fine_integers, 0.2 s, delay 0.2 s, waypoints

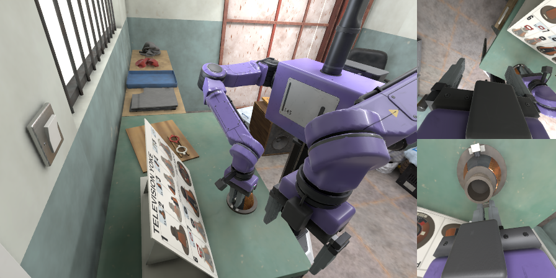R 445 58 58, 0 0 -100, -31 95 0, 14. L 550 300 281, 0 0 -100, 0 -100 0, 94. Base. Camera 813 385 638, -48 -66 -58, -84 54 7
44485,5793,5809,-4993,31016,-39,1360,55016,30025,28081,31413,3,-2,9400,0,0,0

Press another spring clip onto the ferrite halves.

44619,5732,4422,-4825,31041,-48,0,55021,29985,28091,31416,4,-1,9400,4,3,-1
